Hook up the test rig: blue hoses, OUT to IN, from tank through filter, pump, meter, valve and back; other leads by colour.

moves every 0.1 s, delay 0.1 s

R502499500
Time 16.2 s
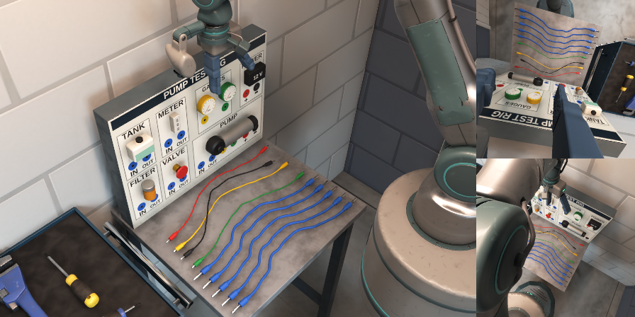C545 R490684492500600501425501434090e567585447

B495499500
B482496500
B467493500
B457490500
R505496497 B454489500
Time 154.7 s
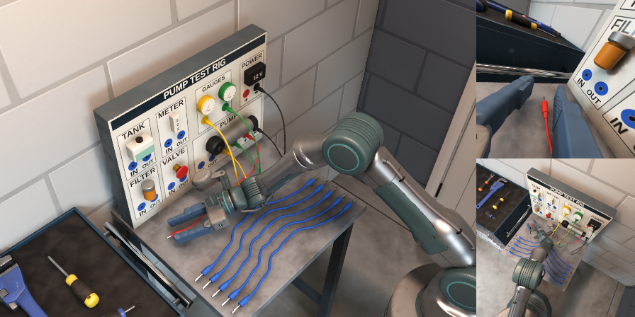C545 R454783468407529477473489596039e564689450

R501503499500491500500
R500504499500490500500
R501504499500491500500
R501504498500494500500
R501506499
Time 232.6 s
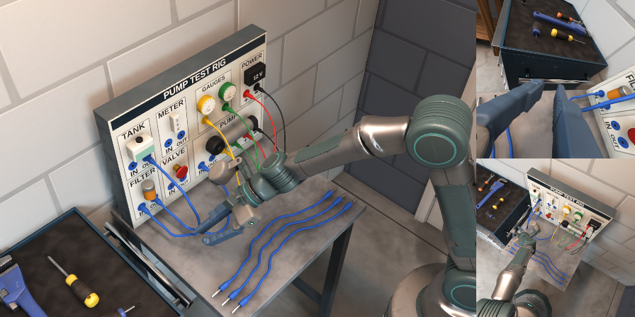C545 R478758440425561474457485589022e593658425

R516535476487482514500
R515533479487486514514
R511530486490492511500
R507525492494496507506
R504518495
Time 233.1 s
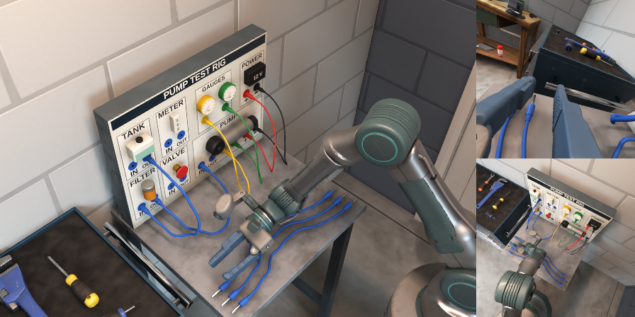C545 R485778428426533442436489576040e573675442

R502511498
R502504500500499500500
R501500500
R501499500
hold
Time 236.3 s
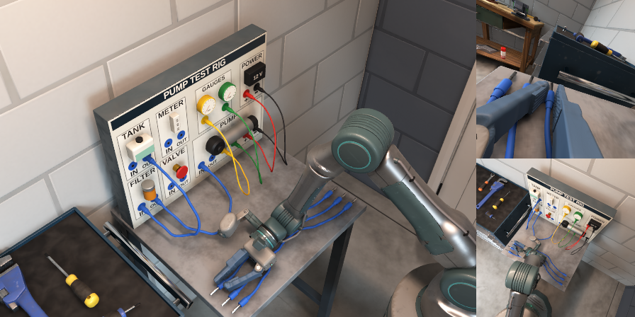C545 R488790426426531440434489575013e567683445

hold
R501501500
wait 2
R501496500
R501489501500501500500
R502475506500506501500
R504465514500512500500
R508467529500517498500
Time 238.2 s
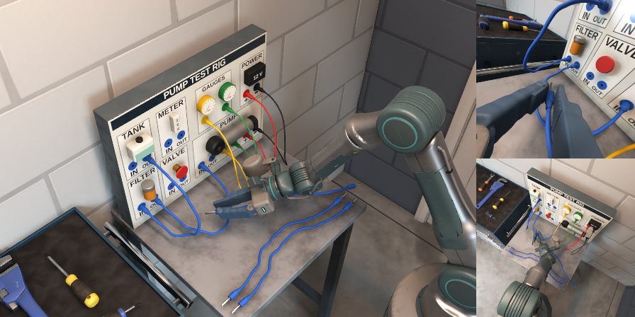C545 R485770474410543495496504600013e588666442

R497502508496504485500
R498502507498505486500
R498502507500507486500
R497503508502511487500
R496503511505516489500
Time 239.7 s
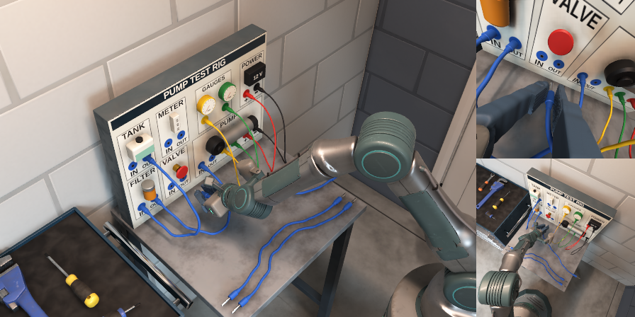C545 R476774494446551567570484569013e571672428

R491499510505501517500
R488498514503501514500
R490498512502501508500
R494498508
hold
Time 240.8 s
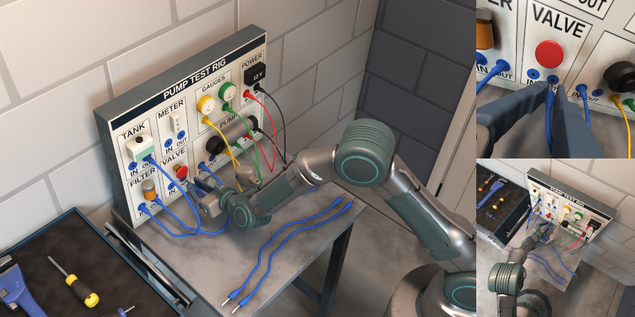C545 R470774500437533571574496567013e565678432

R498498504500501500500
R498499504
R498498503
R498498503
R498498504
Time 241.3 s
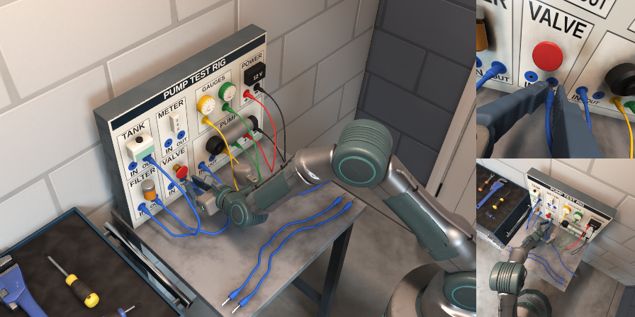C545 R468774502438533571575496567013e564679433

R498498504
R498498504
R497498504
R497498504
R497498504
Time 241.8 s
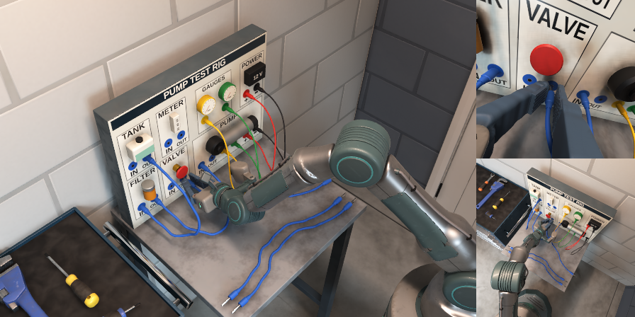C545 R466774504438533571574496567013e564680434

R496498506
R502499500
hold
R503498499
hold
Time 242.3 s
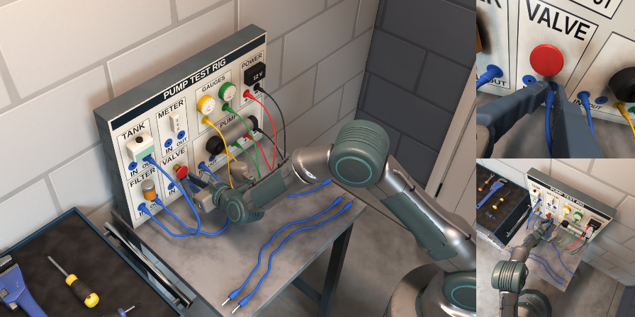C545 R465774504438533571574496567013e563681434

hold
hold
R502497500504500504500
R501496500509500507500
R500495501510500509500
R500494501510500509500
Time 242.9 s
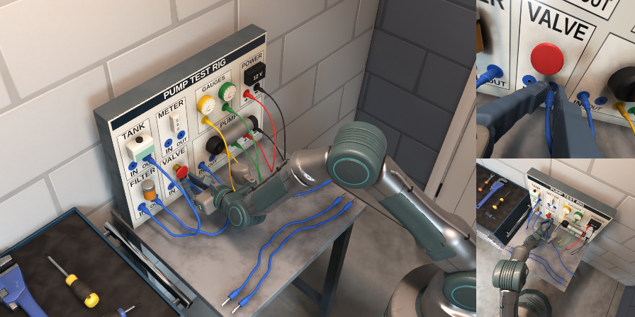C545 R466774504436525573574496567013e562683434

R499494502510500509500
R499495502509500509500
R497496504
R495497506501500501500
R494497507
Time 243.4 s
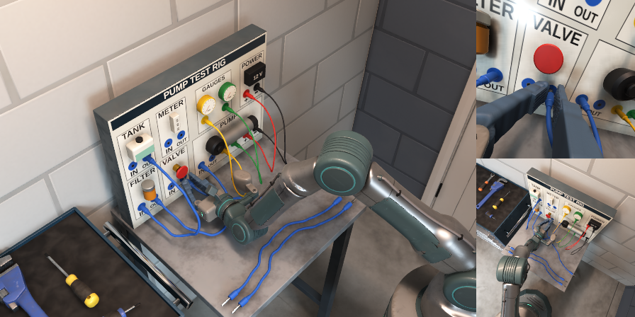C545 R465773504434506574574496567013e557690436

R493497508
R492497510
R490497511
R489497513
R487497515
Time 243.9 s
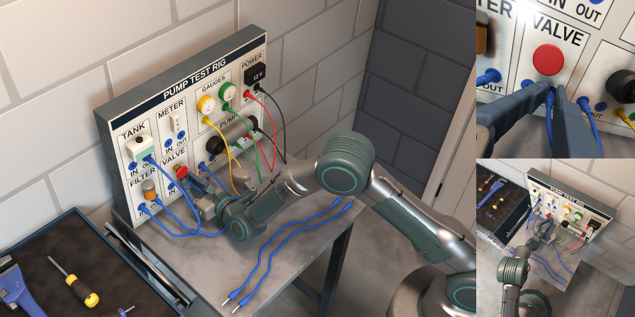C545 R464773505433508574574495567013e557690437

R486497515
R488497513
R490497512
hold
hold
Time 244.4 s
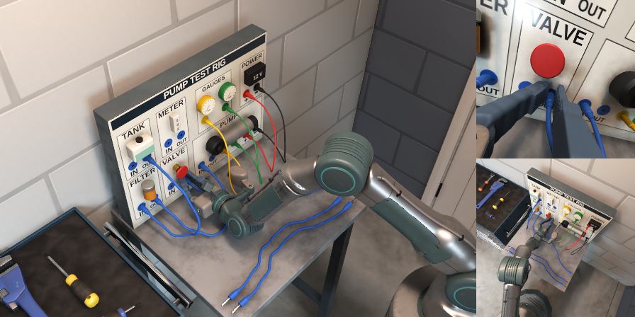C545 R463773507433508574574495567013e556691438

R497498505500501501500
R503500499499500500510
R505500499499500500506
R506500499500501500500
R508499497
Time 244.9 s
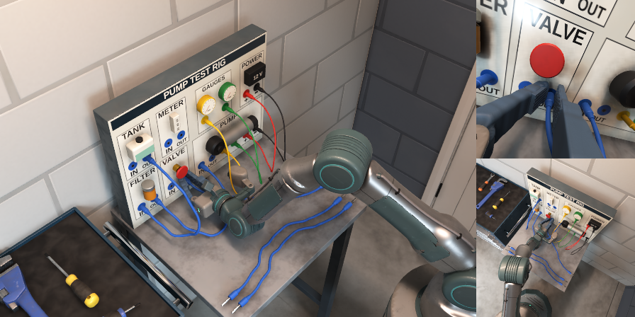C545 R463773507433509574574496568019e557690438

R510496492
R516493486
R522490479499500500503
R529487471497501499500
R536485465496501498511
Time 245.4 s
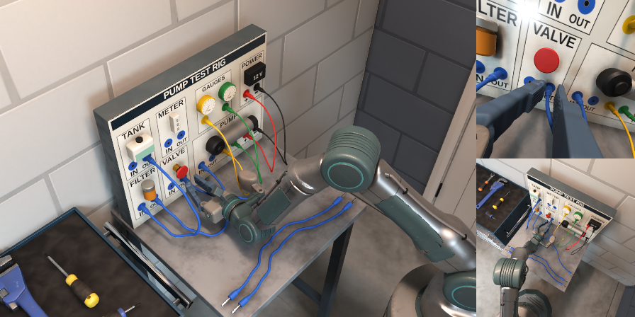C545 R473770497433511574574496567022e562682432

R541488459496501496500
R543493457495501495509
R544496456495500495500
R543497457496500494505
R537499459496498489500
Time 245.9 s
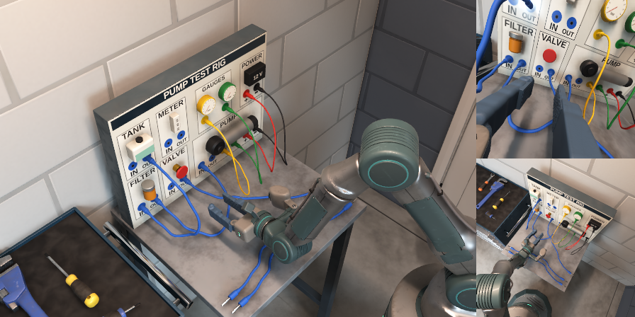C545 R493767476435521573574496567043e573669421

R528501461495496483500
R516504469495494479500
R505506477495491477500
R498507482494489478500
R497505483493488480500
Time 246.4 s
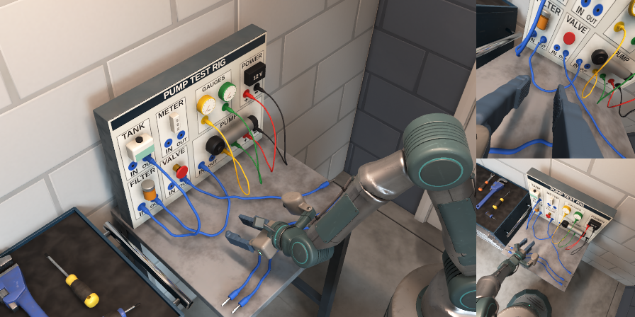C545 R502769460439548563561477576044e589657412

R498504483493488482500
R498504484493486484500
R496504483491483488500
R496504482490481490500
R496503481490479493500
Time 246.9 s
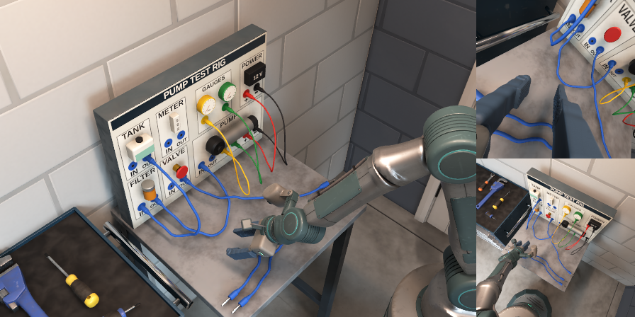C545 R500772450443572539531475592044e598654413

R496504481490478495500
R498503484491481497500
R498502487493484499500
R498501488494486500500
R498501488493485501500
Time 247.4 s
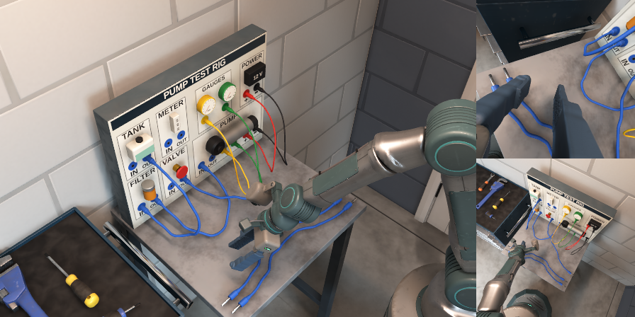C545 R498774442441580507495489599044e599654417

R498501484491480503500
R496501481490477506500
R496501481490478510500
R496501482490481514500
R496500482491482518500
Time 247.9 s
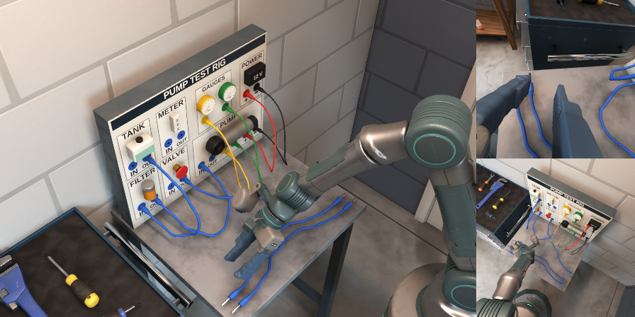C545 R496776433437572471459502591044e594657424

R495500481491483520500
R495501481491485522500
R496503483492487523500
R498509487494491520500
R499513491497495514500
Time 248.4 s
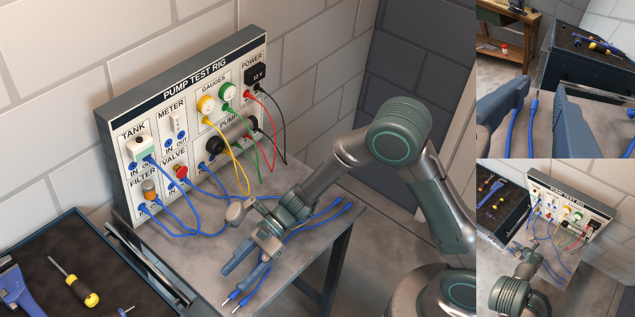C545 R492777423428539443436494577044e580667436

R500512495498498507500
R501508498
hold
hold
hold
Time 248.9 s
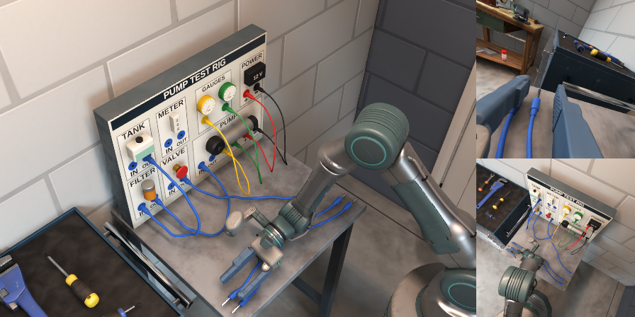C545 R492782422426531440435490575044e572676441

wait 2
R504499497501499497493
R507500495503497492480
R511501491506496486500
R514502489508496481471
R517502487512497479500
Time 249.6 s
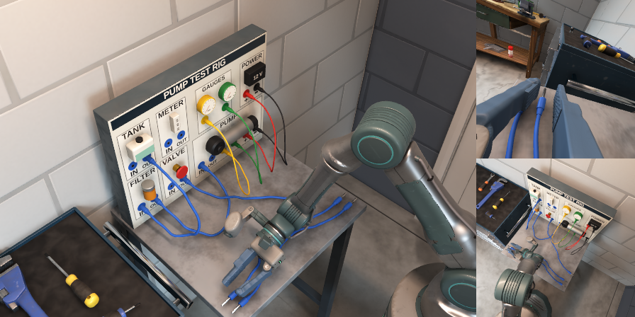C545 R495783419435545439431496572020e578669435

R517503489515498480490
R514505491514499485500
R510509494511500490500
R506512498506500495500
R502512501
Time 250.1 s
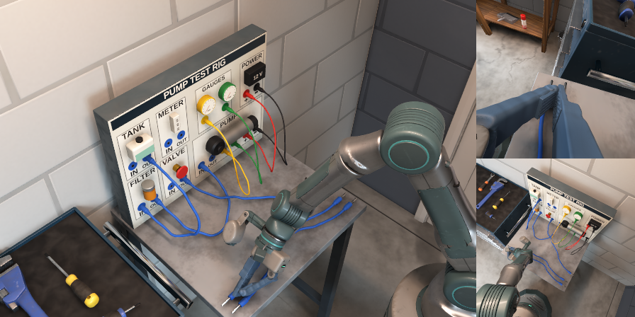C545 R501787414452572451429500570000e584662426

R495507506
R490501510500500500500
R490495511
R491492510499500501510
R492485507495500504500
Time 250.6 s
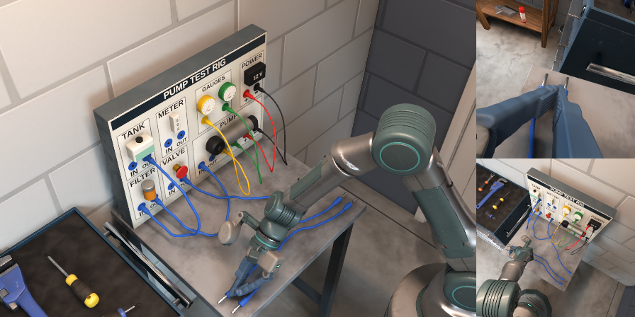C545 R498790418453574452429500570000e580665428

R493482505491499509525
R491486506487500515500
R488493509485501519519
R487496510487503521500
R488496510490504520505
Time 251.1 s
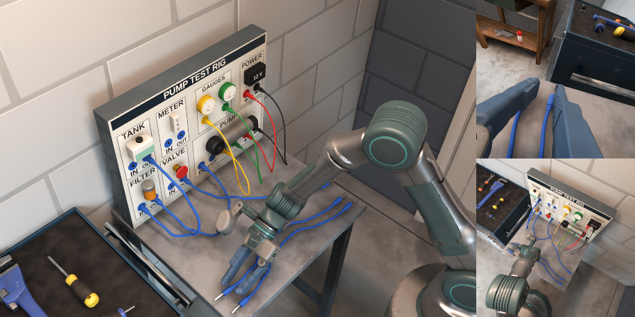C545 R493784422441554440429499570038e577670436

R492496507494504516500
R496497505497503510500
R499498502499502505500
hold
hold
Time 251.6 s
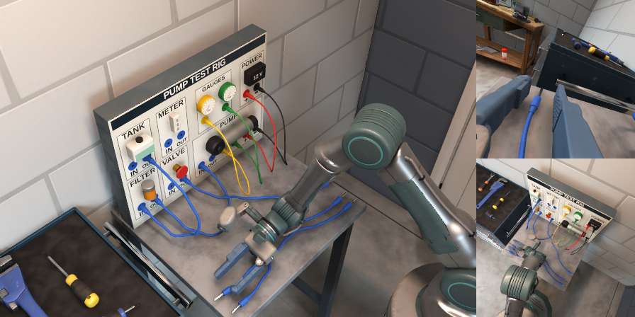C545 R488783425427532440434489574043e572677443

hold
hold
R505502495499504500478
R508505491500508500500
R508508491500508500500
R506509494500506500500
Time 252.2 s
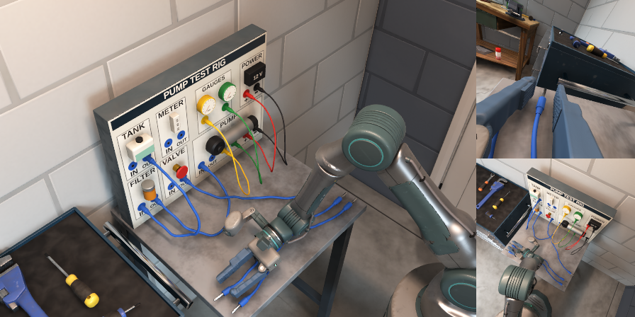C545 R490784423422531445440489579024e571677441

R504511497500503500500
R502510499
R501507500
R501503500
R501502500
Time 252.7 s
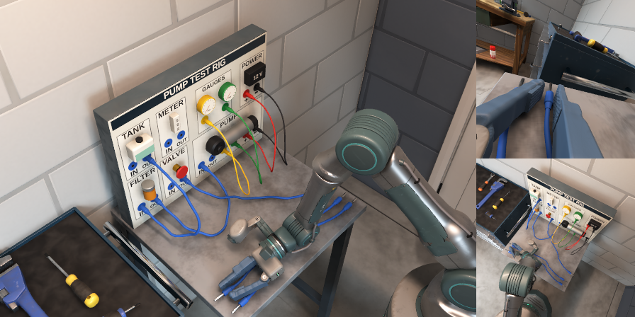C545 R491789422420531448443490582021e568679441

hold
R501502500501500500479
hold
hold
hold
hold
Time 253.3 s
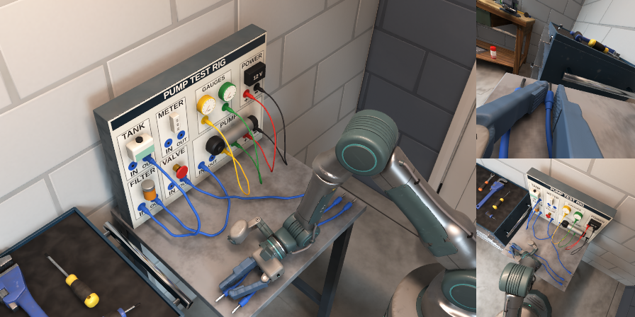C545 R491790421420531448443490581014e568680441

hold
hold
hold
R501496501
R501490502500501500500
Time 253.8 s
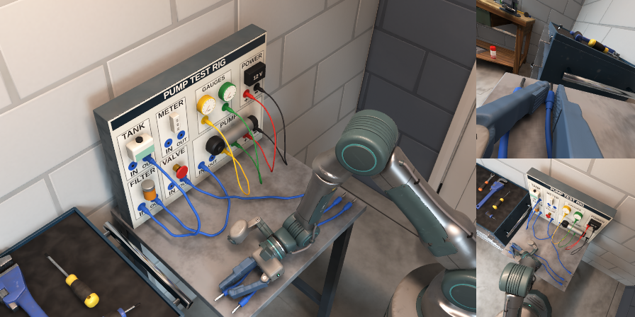C545 R491790421420531448443490582013e568679441

R499475506500506500500
R498465513501512500500
R494468527501517500500
R489477541500520499500
R486484550499520499500
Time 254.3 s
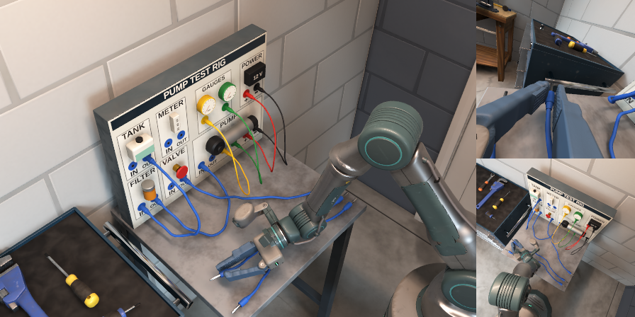C545 R488777430412532465460489591012e577670436

R487487551499520499500
R487488551498520499500
R487488549496519498500
R487491547492517494500
R487494543489515489500
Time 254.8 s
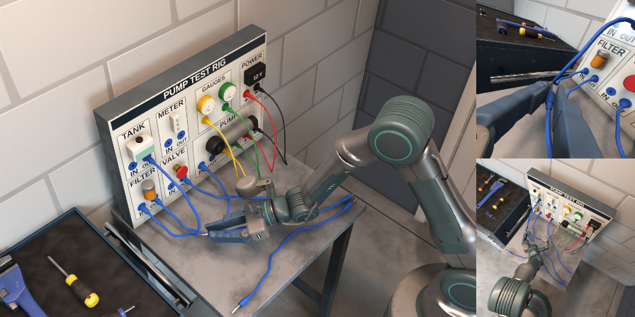C545 R480771457406534495494496600012e581667436

R490497530488510486500
R494500517489506485500
R496502510492504486500
R497502508495505486500
R497503508498508486500
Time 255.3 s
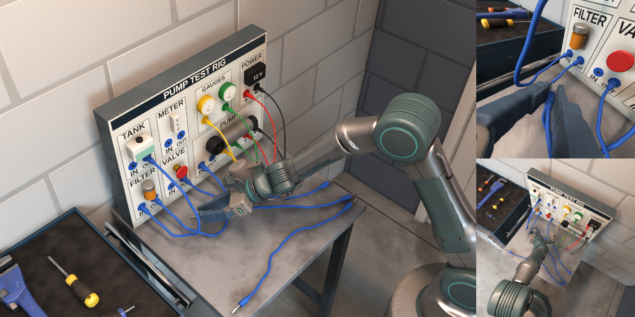C545 R475772470419559501512515598012e584665436

R497503510502513486500
R495503514506518488500
R494502515509522490500
R495503514510522492500
R495503513510521494500
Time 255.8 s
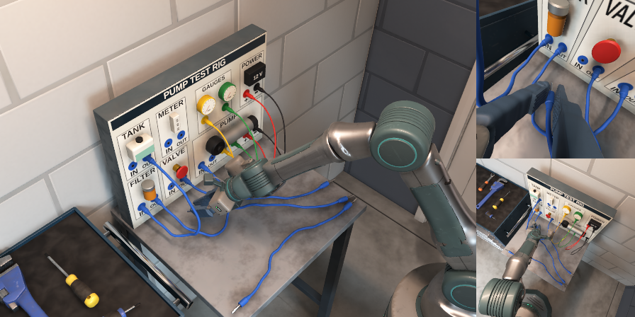C545 R472773477437572528542502591012e581665430

R495501513511520498500
R497500511512518501500
R498499509512514504500
R498499508511511507500
R497499507509507509500
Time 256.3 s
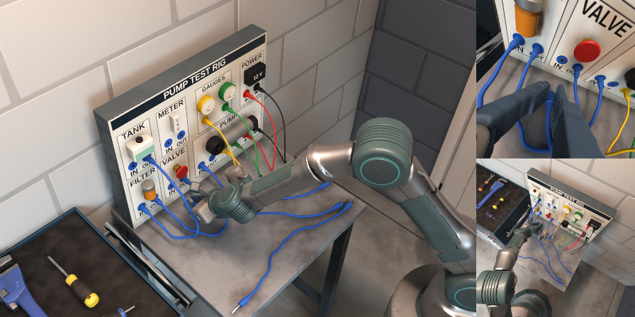C545 R469774483450563560568485572012e571671424

R497499506509505511500
R496498507509505514500
R494498508509504516500
R490497511508503514500
R489498514506502511500
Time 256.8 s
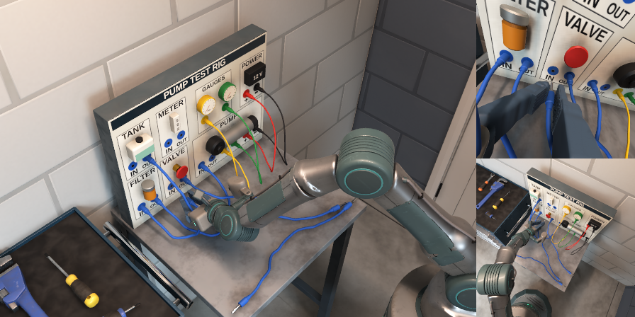C545 R466774488444539573577492563012e564677424

R491498512503501506500
R495499507
R498498503
hold
hold
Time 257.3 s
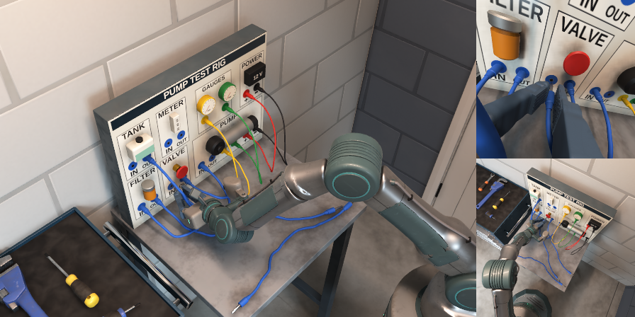C545 R461774492443532575579495562012e560682426

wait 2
R501498501499499500500
R499497503499497500500
R498497504499496500500
R498498504500497500500
R498498503
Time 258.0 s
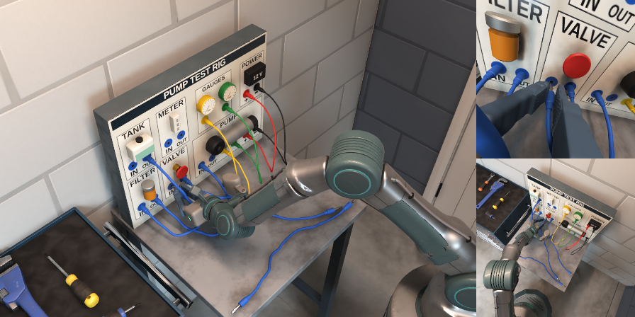C545 R461773493440533573576496565012e560682427

R498499503
R498499503
R497498504
R497498504
R497498504
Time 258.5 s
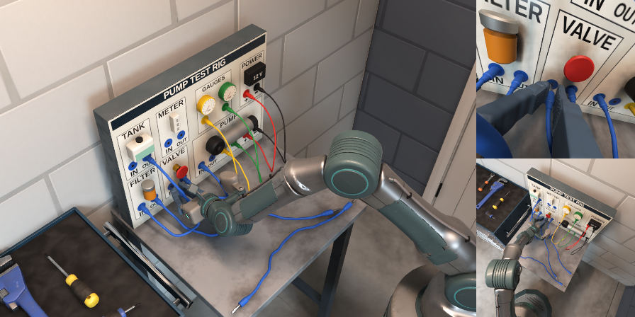C545 R458774495439533572575495566012e560683428

R498498504
R497498504
R496498506
R501499500
R502498500
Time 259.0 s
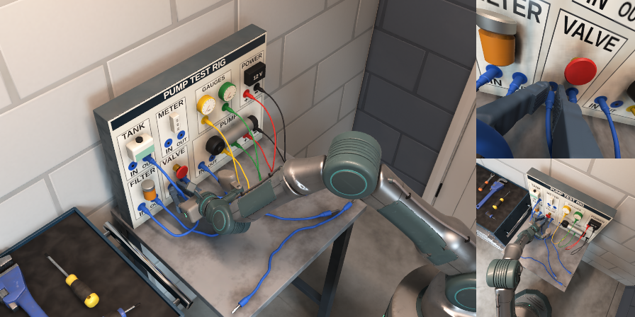C545 R457774496439533572575495566012e559684429

hold
hold
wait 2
R501496501504501504500
R501495501508500507500
R500494501510500509500
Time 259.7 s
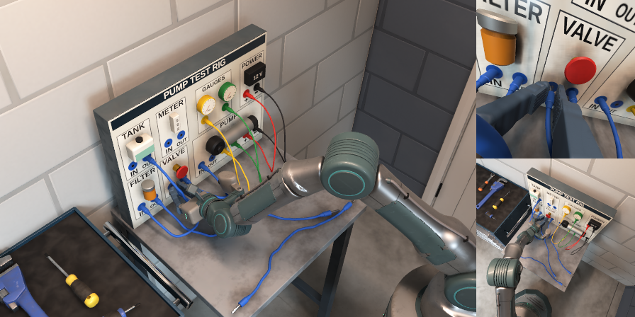C545 R457774496438528573575496566013e559684429

R500494502511501510500
R499494503511501510500
R498494504510500509500
R496495505
R494496507
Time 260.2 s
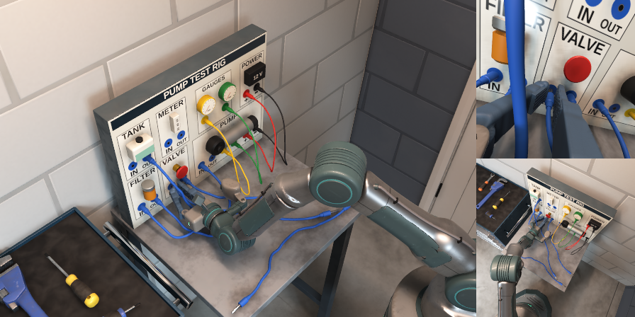C545 R458773496434506575575496566013e553691430

R493496508
R493496509
R491496511500501501500
R490496512
R489496512
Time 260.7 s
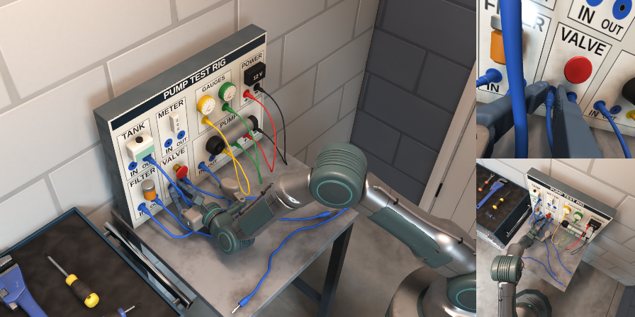C545 R457773496434507575575496566013e553692431

hold
hold
R494496508
R498496505
R501496503
R503496501
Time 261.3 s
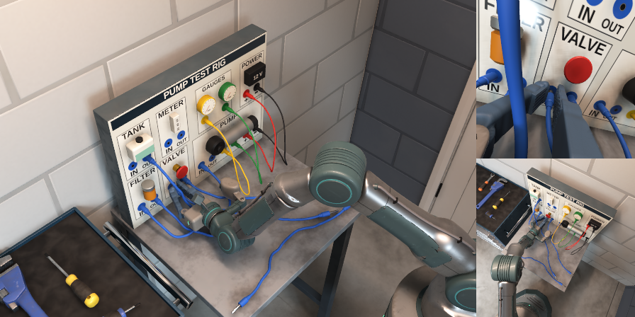C545 R457773496434507575575496566013e553692431

hold
hold
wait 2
R501497502
R500497503
R498497504
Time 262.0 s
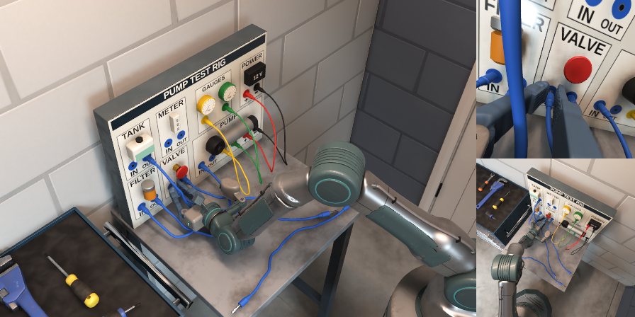C545 R457773496434507575575496566013e553692430

R497497506
R501499500500500500500
R501498501501501500500
hold
R501498501
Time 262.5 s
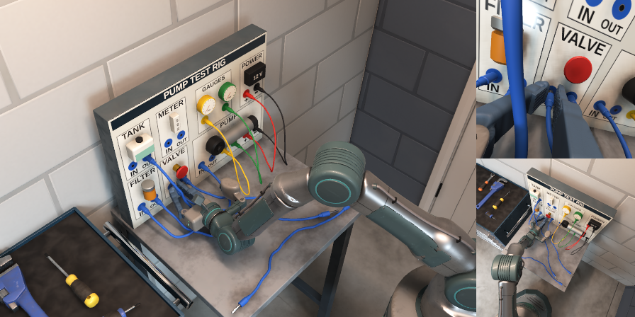C545 R457773496434506575575496566013e553692430

R501498501500501501500
hold
hold
R502497501501500500500
R502497501500498500500
R503497501500497500500
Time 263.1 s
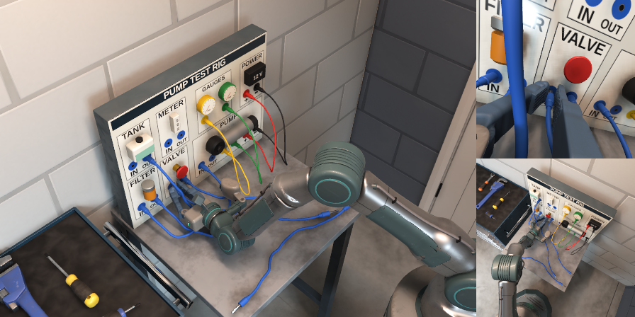C545 R457773496433506574574496567013e554691431

hold
hold
hold
R501497501
R500498502
R499498503
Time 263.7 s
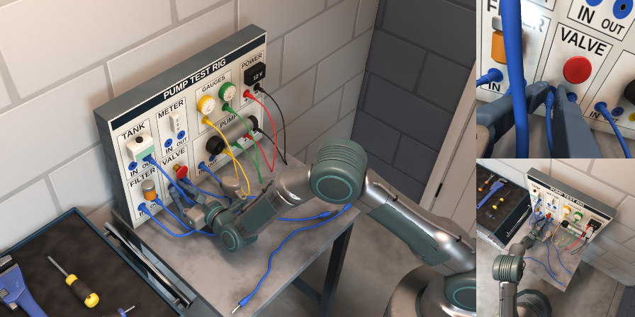C545 R457773496431507572572496569013e554691432

R497498504
R501499500500500500500
R502498500
hold
hold
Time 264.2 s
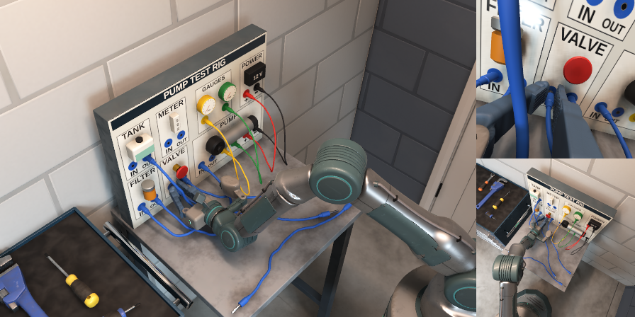C545 R457773497431507572572496569013e554691432

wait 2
R502498500501501501500
R500498502
R497498504501501501500
R494497507502500502500
R492497509
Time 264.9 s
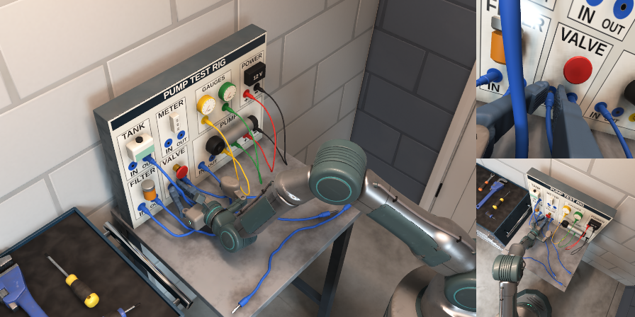C545 R457773497432506573573496568013e554692432

R491497511502500502500
R489497513
R487497515
R486497516
R488497514501501502500
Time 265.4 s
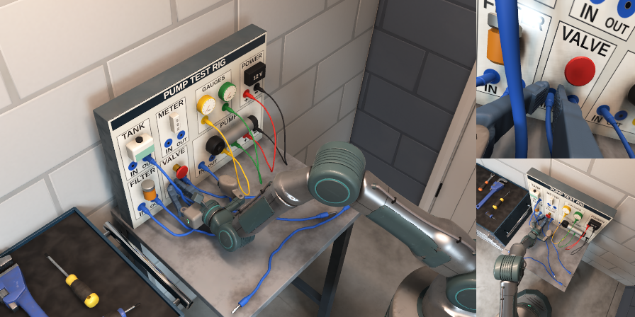C545 R455773498431505572572495569013e553694433

R488497514
hold
hold
R495498506500501501500
R502499499500500501510
